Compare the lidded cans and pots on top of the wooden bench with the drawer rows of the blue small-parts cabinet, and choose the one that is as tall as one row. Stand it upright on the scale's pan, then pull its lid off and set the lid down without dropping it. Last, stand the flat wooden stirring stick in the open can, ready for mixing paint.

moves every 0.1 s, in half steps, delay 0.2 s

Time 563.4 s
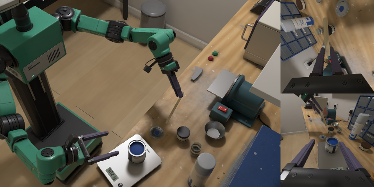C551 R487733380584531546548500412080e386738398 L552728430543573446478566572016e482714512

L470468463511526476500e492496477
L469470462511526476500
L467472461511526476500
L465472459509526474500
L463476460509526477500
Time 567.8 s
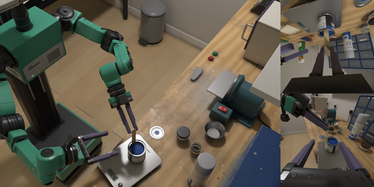C551 R487733380584531546548500412080e386738398 L506732391540556427587501549017e478721503

L498506503
hold
hold
hold
R508504509500500500460 L500498503
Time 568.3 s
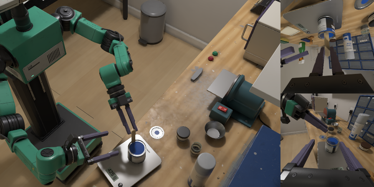C551 R487733380584531546548500412080e386738398 L506733391540556427587501549017e478721504

R521508516500500500460
R539516524500500500460 L500496503
R555522531500500500460
R556524532499500502467
R549520531
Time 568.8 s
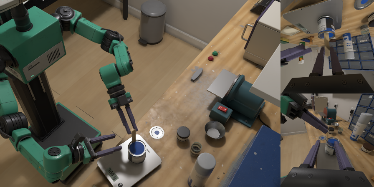C551 R495737384583530546549500413035e391738400 L506733391540556427587501549017e478721504

R537512525
R525510516
R519506514
R519506514
R519506514
